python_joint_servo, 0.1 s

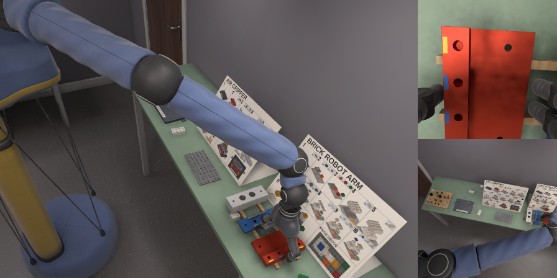R joints 79 81 -126 47 -50 28 -4, 403 -1110 35, 0 0 -100, 32 95 0, 102, tips 0 -62 177, 15 63 178, -15 63 178. Torso joints 912. Base. Camera -207 -1364 1004, 54 54 -65, 73 -69 4
arm.servo_j([1.370, 1.418, -2.202, 0.828, -0.868, 0.491, -0.066])
arm.gripper.move(0.102)
arm.move_thumb(0.000, -0.062, 0.177)
arm.move_index(0.015, 0.063, 0.178)
arm.move_middle(-0.015, 0.063, 0.178)
torso.move(0.912)
base.move(0.000, 0.000, 0.000)

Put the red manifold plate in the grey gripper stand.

arm.gripper.move(0.096)
arm.move_thumb(0.000, -0.060, 0.177)
arm.move_index(0.015, 0.057, 0.178)
arm.move_middle(-0.015, 0.057, 0.178)
